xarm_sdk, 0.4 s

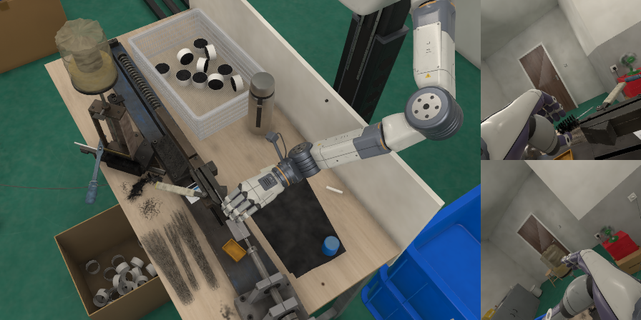R 586 -172 471, 30 95 -9, 95 -29 8, 96, tips 15 -12 123, 21 106 124, 4 106 125, -13 107 122, -28 104 102. L 665 320 140, 64 -9 -76, -77 -13 -63, 29, tips 15 -25 124, 21 -69 125, 4 -68 125, -12 -69 122, -27 -71 109. Camera 937 765 1163, -30 -46 -84, -85 53 1
right.set_servo_cartesian([585.6, -171.7, 471.4, 138.2, -83.2, 114.6])
right.set_gripper_position(850)
right.move_thumb(14.9, -12.0, 123.1)
right.move_index(21.1, 105.6, 124.2)
right.move_middle(3.9, 106.3, 125.3)
right.move_ring(-12.5, 106.7, 121.6)
right.move_little(-28.1, 104.4, 102.2)
left.set_servo_cartesian([665.0, 320.1, 140.1, -140.4, -9.0, -87.4])
left.set_gripper_position(257)
left.move_thumb(15.2, -24.7, 124.1)
left.move_index(20.9, -69.1, 125.0)
left.move_middle(3.9, -68.4, 125.2)
left.move_ring(-12.4, -68.9, 121.8)
left.move_little(-27.2, -71.4, 109.5)

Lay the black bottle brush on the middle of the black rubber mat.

right.set_servo_cartesian([585.6, -171.7, 471.4, 138.2, -83.2, 114.7])
left.set_servo_cartesian([671.4, 318.4, 132.2, -140.4, -9.1, -87.4])
left.set_gripper_position(158)
left.move_thumb(15.2, -30.2, 124.1)
left.move_index(20.9, -62.7, 125.1)
left.move_middle(3.9, -60.3, 125.2)
left.move_ring(-12.4, -60.7, 121.8)
left.move_little(-27.3, -63.3, 109.5)
